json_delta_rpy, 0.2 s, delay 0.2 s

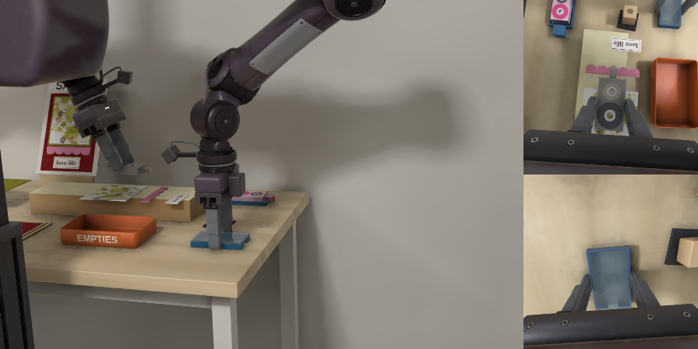R 256 -236 814, 0 0 -100, 99 14 0, 53. L 355 26 910, 6 -42 -91, -99 -13 0, 39. Base. Camera -825 -788 1223, 89 39 -24, 39 -92 -3

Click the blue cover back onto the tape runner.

{"right": {"position": {"x": 0.8, "y": 0.2, "z": 17.9}, "rotation": {"roll": -0.1, "pitch": 0.1, "yaw": 0.0}, "grip": 0.39}, "left": {"grip": 0.33}}
